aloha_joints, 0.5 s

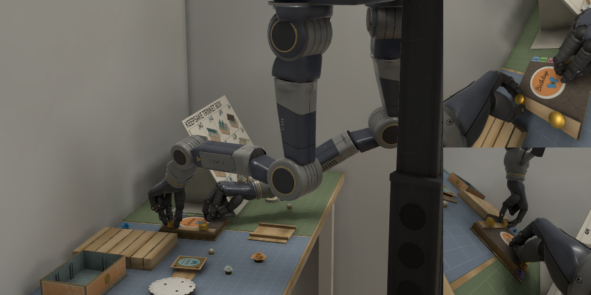R joints 53 15 -95 58 -29 28 40, 459 39 26, 40 52 -75, 47 59 66, 0, tips 15 49 121, 25 52 126, 7 53 126, -10 41 61, -22 40 56. L joints -5 6 3 82 11 -53 -19, 497 152 41, 0 1 -100, -96 29 0, 23, tips 16 -29 124, 23 -67 126, 6 -66 124, -10 -43 56, -22 -42 51. Torso joints 721. Base. Camera -708 1488 678, 60 -77 -24, -79 -61 -2
[-0.087, 0.108, 0.054, 1.428, 0.184, -0.918, -0.330, 0.24, 0.016, -0.029, 0.124, 0.023, -0.067, 0.126, 0.006, -0.066, 0.124, -0.010, -0.043, 0.056, -0.022, -0.042, 0.051, 0.932, 0.269, -1.650, 1.008, -0.512, 0.484, 0.701, 0.00, 0.015, 0.049, 0.121, 0.025, 0.052, 0.126, 0.007, 0.053, 0.126, -0.010, 0.041, 0.061, -0.022, 0.040, 0.056, 0.721, 0.000, 0.000, 0.000]

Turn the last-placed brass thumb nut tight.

[-0.301, 0.158, -0.020, 1.372, -0.513, -1.119, 0.956, 0.24, 0.016, -0.029, 0.124, 0.023, -0.067, 0.125, 0.006, -0.065, 0.124, -0.010, -0.043, 0.056, -0.022, -0.042, 0.051, 0.905, 0.268, -1.629, 0.988, -0.511, 0.476, 0.694, 0.00, 0.016, 0.047, 0.122, 0.023, 0.045, 0.124, 0.006, 0.046, 0.123, -0.010, 0.041, 0.061, -0.021, 0.040, 0.056, 0.721, 0.000, 0.000, 0.000]
